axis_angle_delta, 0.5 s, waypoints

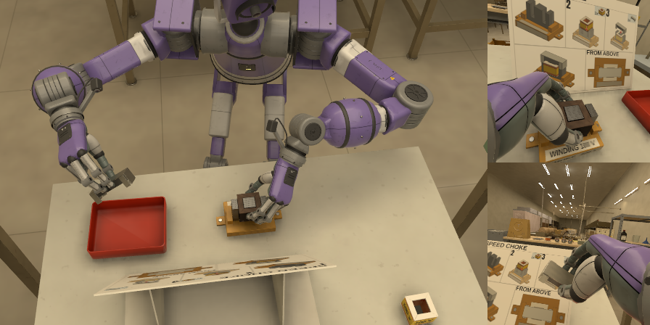R 652 -230 263, 39 60 -70, 86 4 51, 23, tips 16 27 124, 24 65 126, 6 65 125, -10 43 55. L 562 52 66, 14 -66 -74, -98 -21 0, 51, tips 15 -14 124, 24 -79 126, 6 -80 125, -10 -41 66. Base. Camera 1174 84 1056, -60 -5 -80, -8 100 0

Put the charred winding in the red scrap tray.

right position: 0.0 0.0 0.1; gripper: 0.8; thumb: 0.2 2.1 -0.6; index: -0.1 -1.0 -0.3; middle: 0.0 -0.9 -0.3; ring: 0.0 0.0 0.0
left position: 0.0 0.0 0.0; gripper: 3.3; thumb: 0.1 -2.3 -0.4; index: -0.1 1.1 -0.2; middle: -0.1 1.1 -0.3; ring: 0.0 0.0 -0.3
base: 0.0 0.0 0.0
